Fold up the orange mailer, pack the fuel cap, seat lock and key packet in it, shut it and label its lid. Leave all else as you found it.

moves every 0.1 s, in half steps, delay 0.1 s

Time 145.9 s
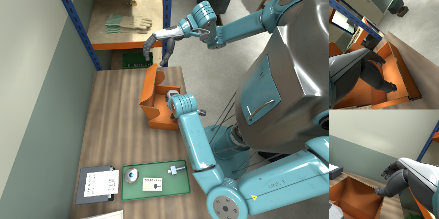C560 R492602364465584458406466508041t515519625i522575625m504575625e567622424 L510648337486599499515501401075t515498625i521408626m504408626e543614249

hold
hold
R500492514500500489500 L503484477500492500500
R499484525502502479500 L507470452497484500500
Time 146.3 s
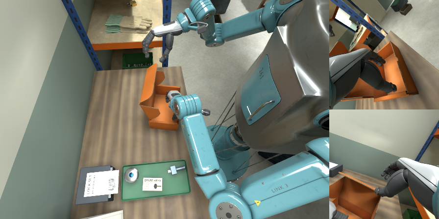C560 R492601366469586459405470509040t515519625i522575625m504575625e564619425 L511646335487599499519501402076t515498625i521408626m504408626e543613246

R499486520502502484500 L506472425497482500500
R498496507502500493500 L501484408499484499500
L491492398500490500500
R500500500500500500500 L481498396500496500500
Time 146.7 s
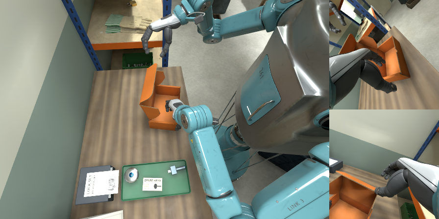C560 R492599370478589460403479509040t515519625i522575625m504575625e561614426 L511640318487599496531500405076t515498625i521408626m504408626e548609234

L469502400
R500500500 L457504406
L441506418500498500500
L428510427500496500500
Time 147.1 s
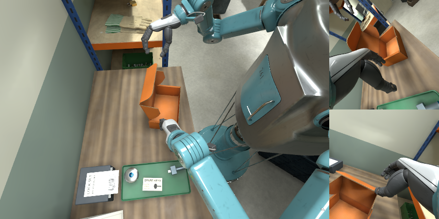C560 R492599370477589460403479509040t515519625i522575625m504575625e561614426 L506640299487599496532500405076t515498625i521408626m504408626e557601219

L420510433
L415512434499496499500
L414512436
L417512436499496501500
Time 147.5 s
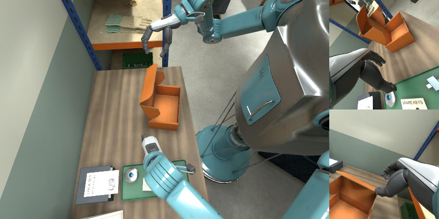C560 R492599370477589460403479509040t515519625i522575625m504575625e560614426 L488643283488599496534500406076t515498625i521408626m504408626e557599218

L415510437
L421512440499496501500
L450508462
hold
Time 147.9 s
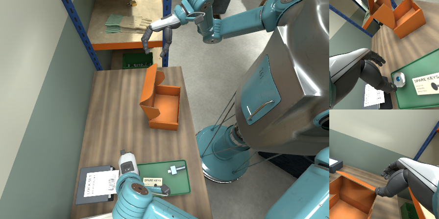C560 R492599370477589460403479509040t515519625i522575625m504575625e560614426 L471645270488599495536500407076t515498625i521408626m504408626e550599224

hold
hold
hold
hold
L500500500
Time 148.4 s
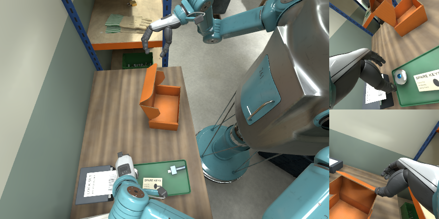C560 R492599370477589460403479509040t515519625i522575625m504575625e560614426 L471645269487599495537500407076t515498625i521408626m504408626e549599224

R501500501
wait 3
L500528500
L501556499
L503570497
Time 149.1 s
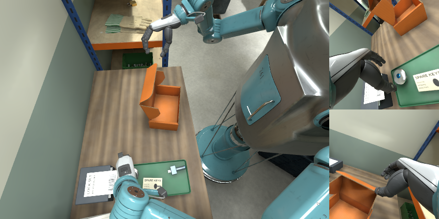C560 R493599370477589460403479509040t515519625i522575625m504575625e561614426 L471649269487599495537500407076t515498625i521408626m504408626e549600225

L503566497
L501550499
L500530500
L500520500
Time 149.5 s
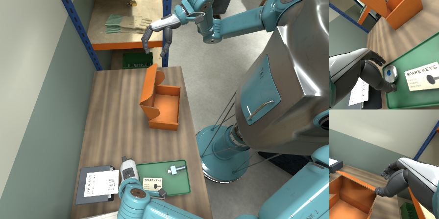C560 R493599370477589460403479509040t515519625i522575625m504575625e561614426 L471661269487599495537500407076t515498625i521408626m504408626e550605227

L501518499
L503512494
L505504487
L506500480
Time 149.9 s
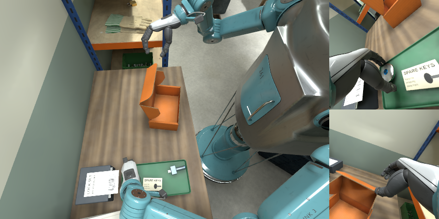C560 R493599370477589460403479509040t515519625i522575625m504575625e561614426 L471664268487599495537500407076t515498625i521408626m504408626e551607228

L506500480
L508502482
L506502483
L503508489
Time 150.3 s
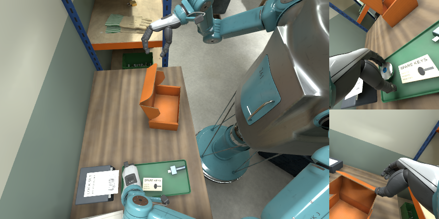C560 R493599370477589460403479509040t515519625i522575625m504575625e561614426 L473664265487599495537500407076t515498625i521408626m504408626e553606226

L502514496
R500500500
hold
L500500500
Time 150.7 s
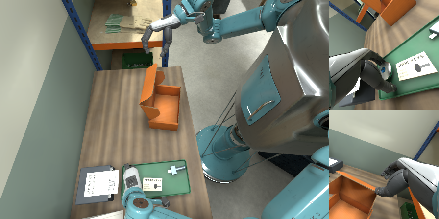C560 R493599370477589460403479509040t515519625i522575625m504575625e561614426 L473666263487599495537500407076t515498625i521408626m504408626e553607226

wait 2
Lt500496500i500503500m500505500
hold
Lt500496500i500503500
Lt500496500i500503500m500498500
Lt500496500i500504500
Lt500496500
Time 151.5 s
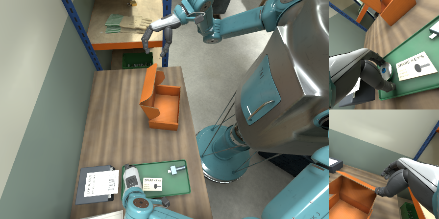C560 R493599370477589460403479509040t515519625i522575625m504575625e561614426 L473666263487599495537500407069t515495625i521410626m504412626e553607226

Lt500496500i500504500
Lt500496500i500504500
Lt500496500i500504500
Lt500496500i500504500
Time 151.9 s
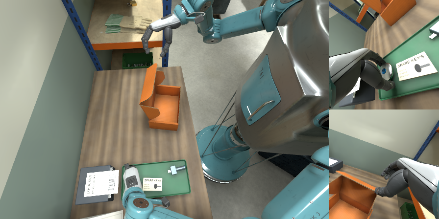C560 R493599370477589460403479509040t515519625i522575625m504575625e561614426 L473666263487599495537500407063t515490625i521414626m504409626e553607226

Li500504500
Lt500497500i500504500
Lt500497500i500499500
Li500502500m500501500
Lt500489498i500508499m500504499
Lt501482497i500514498m500507499
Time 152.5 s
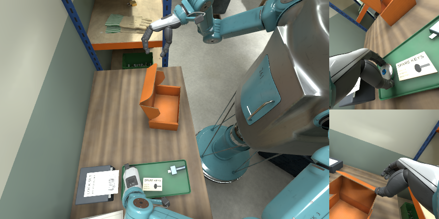C560 R493599370477589460403479509040t515519625i522575625m504575625e561614426 L473666263487599495537500407058t515486625i521417626m504409626e553607226

L500486500t501481496i500515498m500507499
L500458500500502500500t502480497i499517498m500507500e498478486
L506438506500504500500i499518498m500505500e499470479
L515438516500506500500t502480496m500507499
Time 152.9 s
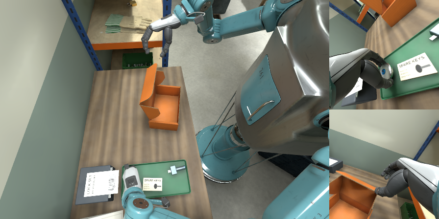C560 R492599370477589460403479509040t515519625i522575625m504575625e561614426 L473662263487599495536500407050t515482624i522420625m504415625e553605225

L533450535500506500500t500487497i500509499m500509499
L554462554500506500500t500491498i500507499m500508499
L568472565500508500500t498512504i501496502m500500501
L547484546t499509504i501498502m500503501
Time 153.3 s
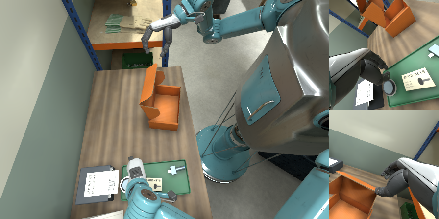C560 R493599370477589460403479509040t515519625i522575625m504575625e561614426 L480651270486599495532500405013t517460620i521439623m504425624e556601220

L517496517501502499500t499508504i500498502m500503501
Lt500500501i500503500
Lt500497500i500504500m500504500
Lt500496500i500504500m500504500
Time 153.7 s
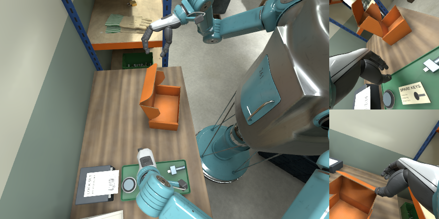C560 R493599370477589460403479509040t515519625i522575625m504575625e561614426 L486649276487599496530500405022t515469624i521436625m504427625e558600218

Li500504500m500504500
L500500500t500497500i500504500m500504500
Lt500497500i500504500m500504500
Lt500496500i500504500m500504500
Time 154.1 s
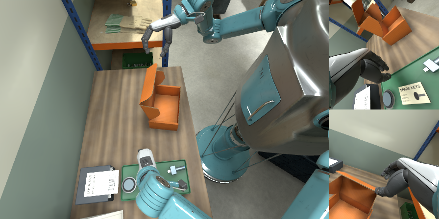C560 R493599370477589460403479509040t515519625i522575625m504575625e560614426 L485649276487599496530500405013t516465624i521441625m504432625e558601218

Li500504500m500504500
Lt500496500i500505500m500504500
Lt499496500i500505500m500504500
Lt499496500m500504500
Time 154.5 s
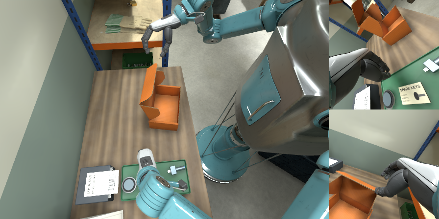C560 R493599370477589460403479509040t515519625i522575625m504575625e560614426 L486649276487599496530500405005t516461624i521446625m504437625e558601218

Lt500504500i500497500
L496502496500502500500t500511500i500488500m500496500
L495504491t500516500i501483500m500490500
L492506488500504500500t500519500i500481500m500485500
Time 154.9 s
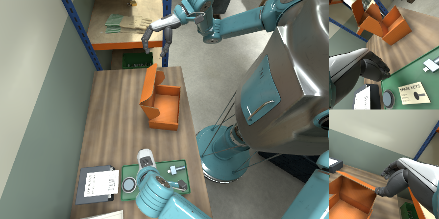C560 R493599370477589460403479509040t515519625i522575625m504575625e561614426 L485650275487599496530500404005t515463625i521445626m504440625e557601218

L493506487500504500500t500519500i500480500m500483501
L492506488501504499500t500519500i499481500m500482501
L493506487500504497500t500519500i500481500m500482500
L492504488499506499500
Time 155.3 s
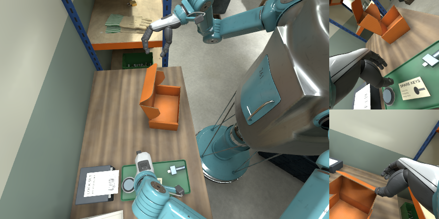C560 R493599370477589460403479509040t515519625i522575625m504575625e560614426 L484651273487599496527500404043t515482625i521424626m504424626e557601219

L490504487500506500500
L492506488500504500500
L493506487500504500500
L493506487500504500500
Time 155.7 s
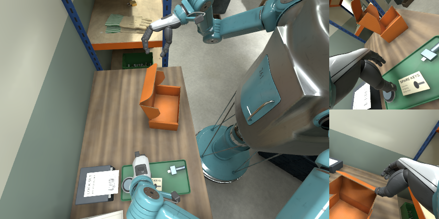C560 R493599370477589460403479509040t515519625i522575625m504575625e561614426 L482652271488599497524500403074t515497625i521409626m504409625e556601220

L492506488500504500500
L492506488500504497500
L493506487500504497500
L493506487500504500500
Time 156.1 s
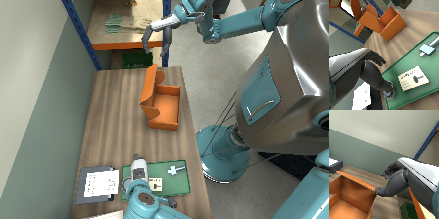C560 R493599370477589460403479509040t515519625i522575625m504575625e560614426 L481653268488599498521500402075t515498625i521408626m504409625e554602221

L492506488500504500500
L492506488500504500500
L492506488500504500500
L493506487499504499500
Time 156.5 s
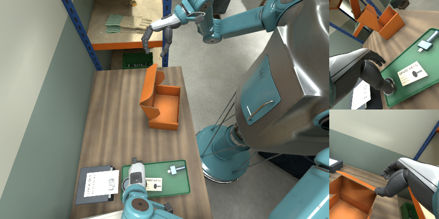C560 R493599370477589460403479509040t515519625i522575625m504575625e561614426 L479654265489599498517500402075t515498625i521408626m504409625e553602222

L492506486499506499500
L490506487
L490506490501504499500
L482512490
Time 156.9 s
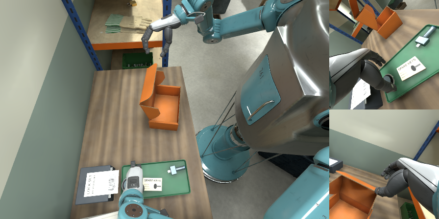C560 R493599370477589460403479509040t515519625i522575625m504575625e560614426 L477656262489599498514500401075t515498625i521408626m504409625e551602224

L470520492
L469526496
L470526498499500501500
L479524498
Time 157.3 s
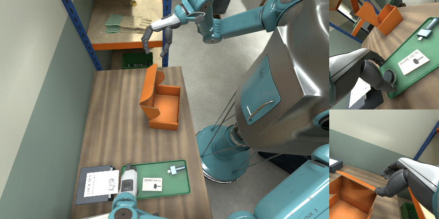C560 R493599370477589460403479509040t515519625i522575625m504575625e560614426 L472659261490599499513501401075t515498625i521408626m504409625e546603230

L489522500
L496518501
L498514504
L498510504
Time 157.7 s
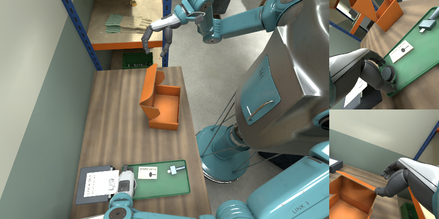C560 R493599370477589460403479509040t515519625i522575625m504575625e560614426 L470664261490599499513500401075t515498625i521408626m504409625e543603235

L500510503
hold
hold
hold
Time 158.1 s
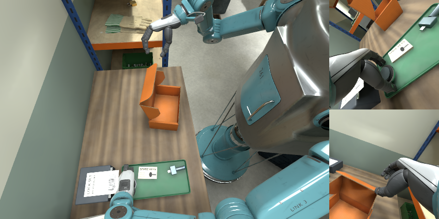C560 R493599370477589460403479509040t515519625i522575625m504575625e560614426 L469666261489599499513500401075t515498625i521408626m504409625e543604236

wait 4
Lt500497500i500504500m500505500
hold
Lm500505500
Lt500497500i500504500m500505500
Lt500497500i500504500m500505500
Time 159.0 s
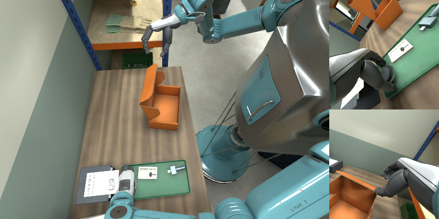C560 R493599370477589460403479509040t515519625i522575625m504575625e561614426 L469666261489599499513500401069t515496625i521412626m504413625e543604236

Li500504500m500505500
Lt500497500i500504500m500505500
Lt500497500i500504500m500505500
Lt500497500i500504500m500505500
